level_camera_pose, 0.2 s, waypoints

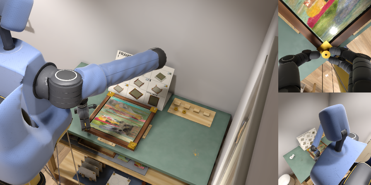R -268 1523 1259, 0 100 0, 31 0 -95, 24, tips 0 -24 159, 15 23 160, -15 22 160. Base. Camera 1571, 3 70 72, 100 -5 0
R433881565500600500531500405024t500500500i500500500m500500500 B500500500

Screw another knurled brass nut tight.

R433881564500600500569500427023m500500501
